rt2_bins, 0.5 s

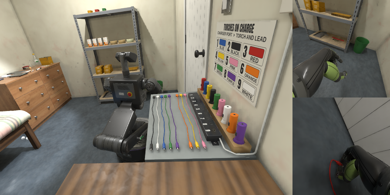R 147 -425 10, -11 -16 -98, 77 -64 1, 11, tips 18 28 106, 18 65 108, 6 43 75, -10 40 66, -21 39 59. L 543 84 529, 56 -40 -73, -59 -81 -1, 20, tips 15 -23 124, 15 -71 125, 7 -43 74, -10 -40 66, -22 -39 59. Base. Camera -1098 -627 1241, 83 34 -44, 33 -94 -11

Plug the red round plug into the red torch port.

0 128 128 122 128 128 128 226 128 128 128 128 128 128 128 128 128 128 128 128 128 128 128 128 128 128 128 128 128 204 128 128 128 128 128 128 128 128 128 128 128 128 128 128 128 128 128 128
